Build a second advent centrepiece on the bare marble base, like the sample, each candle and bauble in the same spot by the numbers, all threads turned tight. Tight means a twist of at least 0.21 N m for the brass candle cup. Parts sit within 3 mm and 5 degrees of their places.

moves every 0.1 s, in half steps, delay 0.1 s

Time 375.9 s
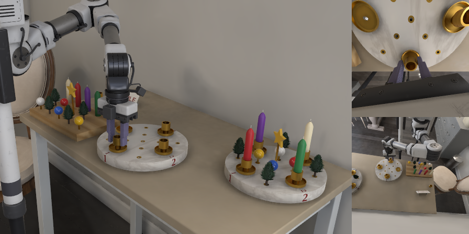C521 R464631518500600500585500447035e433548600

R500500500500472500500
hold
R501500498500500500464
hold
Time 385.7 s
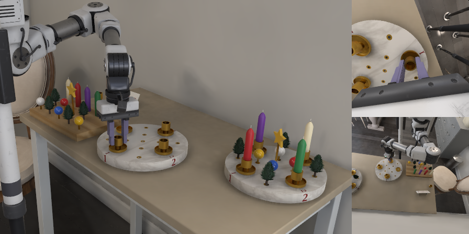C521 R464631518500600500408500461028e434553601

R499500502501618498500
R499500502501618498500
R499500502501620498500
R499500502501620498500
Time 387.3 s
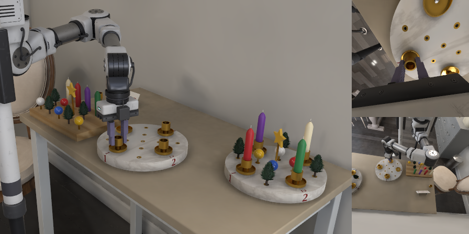C521 R464631518500600500583500556027e434559602

hold
R500500500500500500510
R500500500500498500508
hold
hold
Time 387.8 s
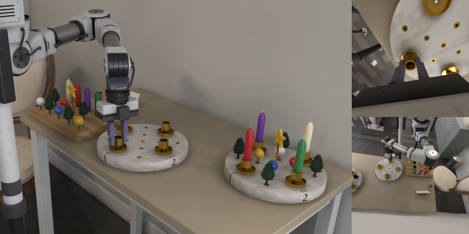C521 R464631518500600500583500556034e434559602

R500500500500494500500
R500500500500454500500
R500500500500410500500
R500500500500386500500
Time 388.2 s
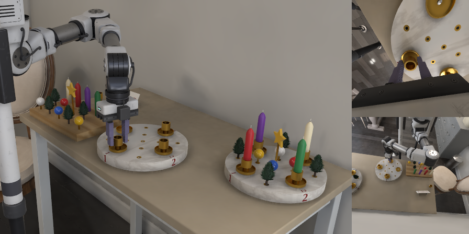C521 R464631518500600500575500566035e434559602

R500500500499382502500
R500500500499382502500e499500502
R500500500499382502500
R500500500499382502500
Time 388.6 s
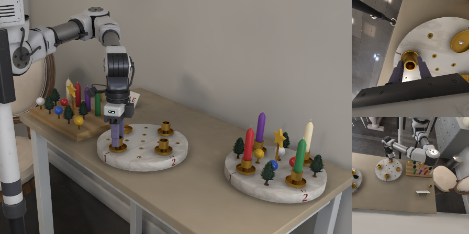C521 R464631518500600500503500600035e434557602

R500500500500382500500
R500500500500382500500
R498500499499382502500
R500500500499382502500
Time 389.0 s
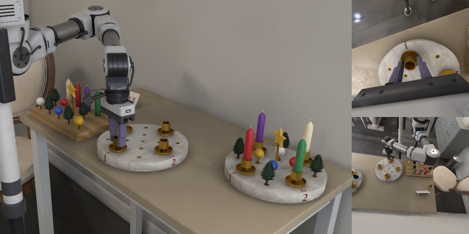C521 R464631518500600500428500570035e434556602

R500498500499382502500
R500498500499382502500
R500500500499382502500
R500500500502382501500e503494497
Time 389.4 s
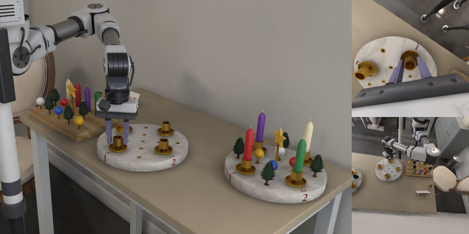C521 R464631518500600500400500494035e433554602

R500500500502382501500
R500500500500382500500
R500500500500380500500
R500500500499380502500
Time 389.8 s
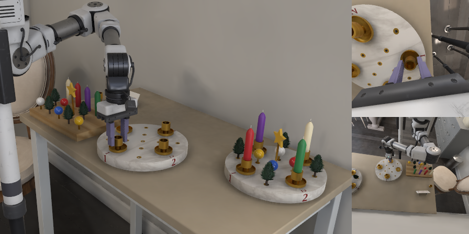C521 R464631518500600500438500422035e434552601

R500500500499382502500
R500500500499382502500e500494497
R500500500500382500500
R500500500500382500500
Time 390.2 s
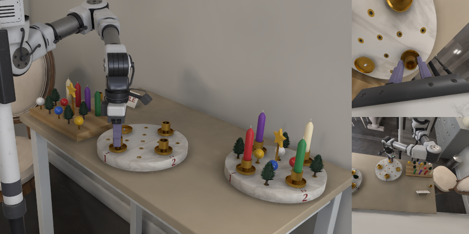C521 R464631518500600500517500401035e433550601

R500500500500390500500
R500500500499428502500
hold
hold
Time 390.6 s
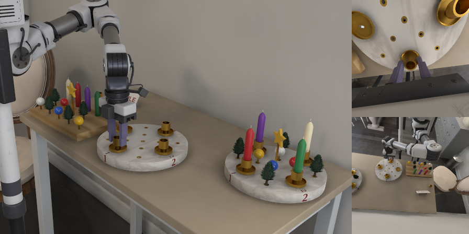C521 R464631518500600500578500437035e433548600

R500500500500500500464
hold
hold
hold
hold
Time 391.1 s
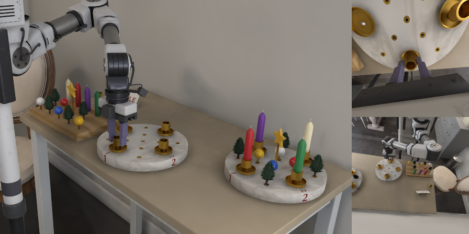C521 R464631518500600499579499439029e433548600

hold
R499500502500508500500
R499500502501546498500
R499500502501590498500
R499500502501614498500
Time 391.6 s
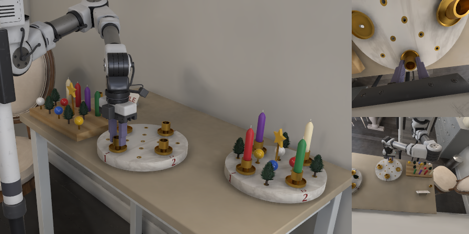C521 R464631518500600500571500430028e433548600

R499500502501618498500
R499500502501620498500e499520507
R499500502500620500500
R499500502500620500500
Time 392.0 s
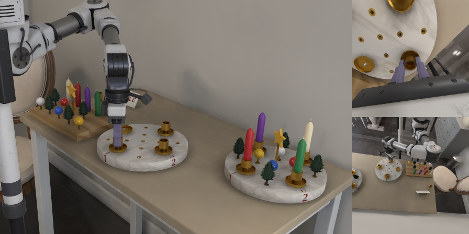C521 R464631518500600500498500400028e434551601

R499500502500620500500
R499500502500620500500
R499500502501620498500
R499500502501620498500
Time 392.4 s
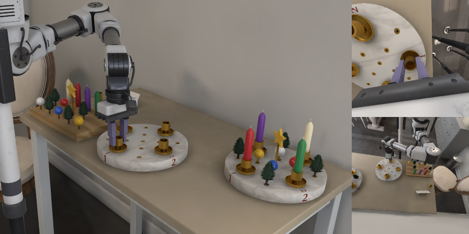C521 R464631518500600500425500434028e434554601

R499500502501620498500
R499500502500620500500
R499500502501620498500
R499500502500620497500
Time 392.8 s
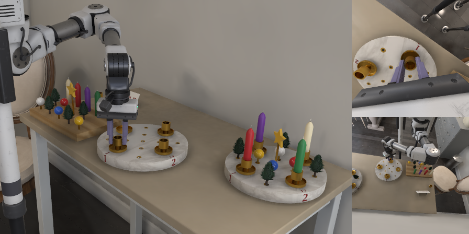C521 R464631518500600500401500512028e434555602

R499500502498620499500
R499500502500620500500
R499498502501620498500
R499498502501620498500
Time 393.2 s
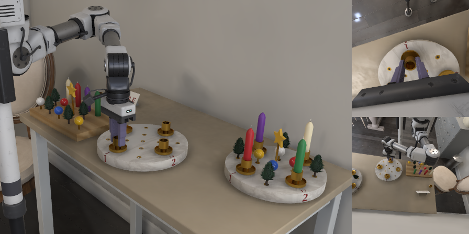C521 R464631518500600500443500582028e434556602

R499498502500620497500
R499498502501620498500
R499498502501620498500e498512506
R499498502500620500500
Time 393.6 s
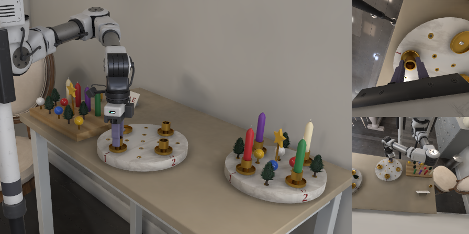C521 R464631518500600500512500599028e434557602

R499498502500612500500
R499498502500574500500
hold
R499498502500506500500
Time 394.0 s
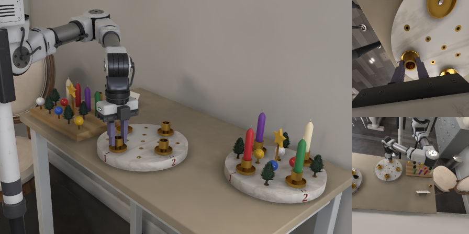C521 R464631518500600500579500561028e434559602

hold
R499498502500502500510
R499498502500502500508
hold
hold
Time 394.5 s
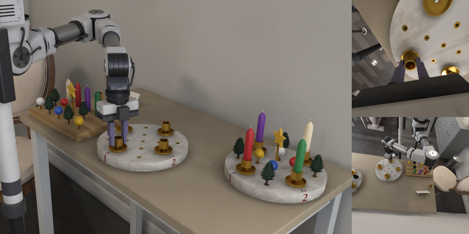C521 R464631518500600500583500556029e434559602

R500500500500492500500
R500500500500454500500
R500500500500412500500
R500500500500388500500
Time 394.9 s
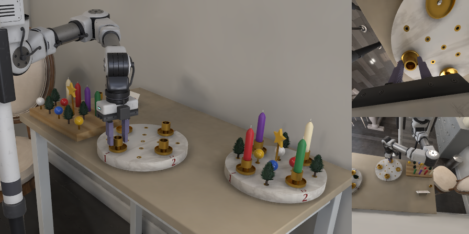C521 R464631518500600500575500566036e433559603

R500500500499384502500
R500500500499384502500
R500500500499384502500
R500500500499384502500
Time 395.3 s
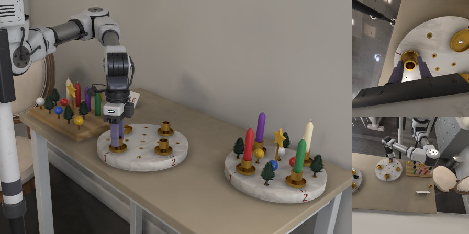C521 R464631518500600500516500599036e433557602

R500500500499384502500e501500496
R500500500500384503500
R500500500500384500500
R500500500500384500500
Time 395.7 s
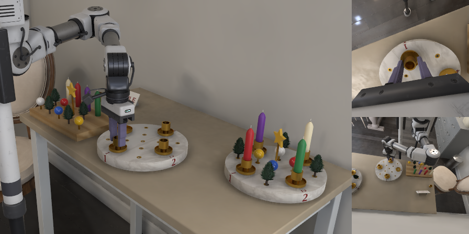C521 R464631518500600500431500572036e433557602

R500500500500384500500
R500500500499384502500
R500500500499384502500
R500500500499384502500
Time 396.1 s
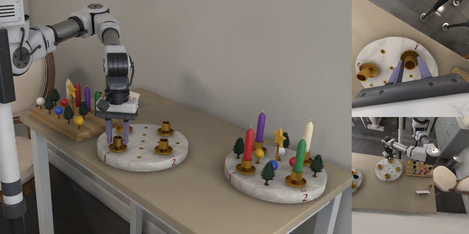C521 R464631518500600500400500508036e433554602

R500500500500384500500e500498500
R500500500500384500500
R500500500499384502500
R500500500499382502500
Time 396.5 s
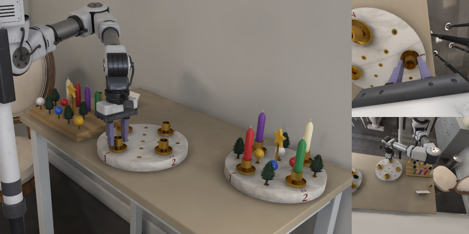C521 R464631518500600500433500426036e433553602

R500500500500382500500
R500500500500384500500
R500500500499384502500
R500500500499384502500
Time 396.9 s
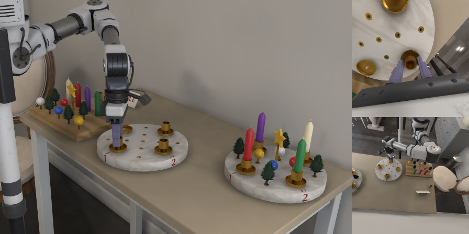C521 R464631518501600500510500400036e433551601

R500500500500392503500
R500500500500430503500
R500500500500472500500
hold
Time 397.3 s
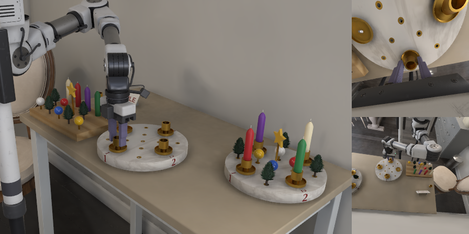C521 R464631518500600500572500430036e433549600

R500500500500500500464
hold
hold
hold
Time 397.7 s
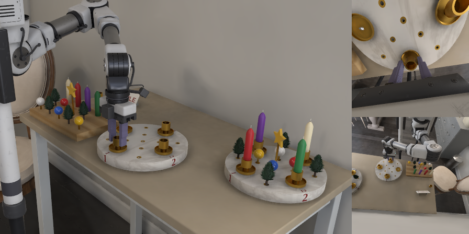C521 R464631518500600500573500432036e433549600

hold
hold
R497500500500508500500
R497500500500544500500
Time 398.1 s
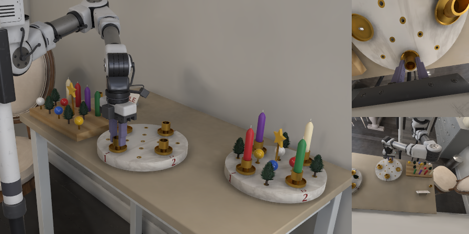C521 R464631518500600500573500432028e433549600

R497500500501586498500
R497500500501610498500
R497500500501614498500
R497500500500614500500
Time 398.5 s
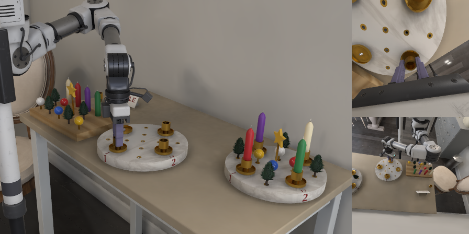C521 R464631518500600500523500403028e434550600

R497500500500616500500
R499500502500616500500
R499500502500616500500
R499500502498616499500e496516505
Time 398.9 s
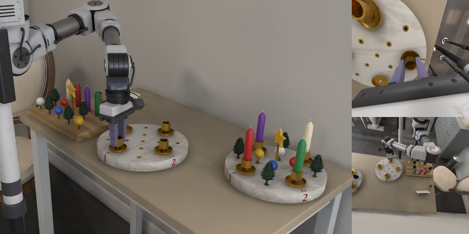C521 R464631518500600500446500416027e434552601

R499500502500614497500
R499498502500614497500
R499498502501616498500
R499498502501616498500
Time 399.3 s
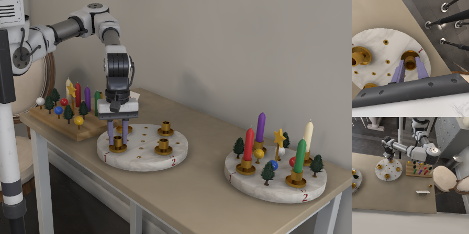C521 R464631518500600500402500481028e433554602

R499498502501616498500
R499498502501614498500
R499498502501614498500
R499498502500616497500
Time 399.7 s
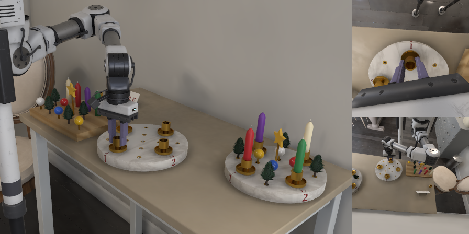C521 R464631518499600500418500557027e434556602

R499498502500616497500
R499498502500616497500
R499498502500616497500
R499498502500616497500
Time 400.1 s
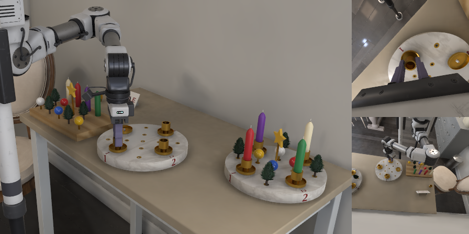C521 R464631518499600500485500599028e434557602

R499498502500608497500e496514505
R500498500500572500500
hold
hold
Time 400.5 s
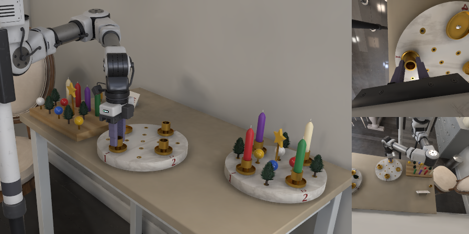C521 R464631518500600501544499590029e434559602

hold
R500500500498530499500
R500500500498554499500
R500500500498546499500
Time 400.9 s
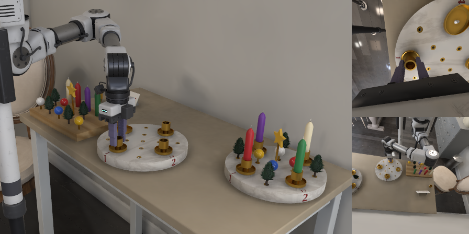C521 R464631518500600500555500583029e434559602

hold
hold
hold
R500500500500528500500
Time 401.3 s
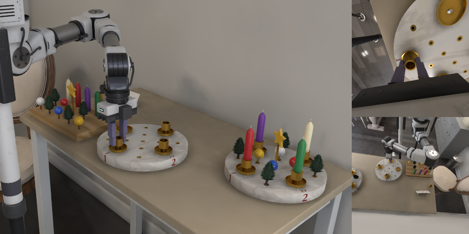C521 R464631518500600500566500575028e434559603

R500500500500554500500
R500500500500546500500
hold
hold
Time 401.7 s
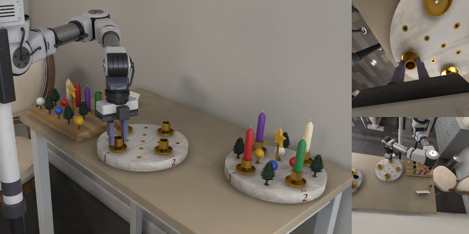C521 R464631518500600500582500557029e434559603

hold
R500500500500502500510
R500500500500502500508
hold
R500500500500500500500
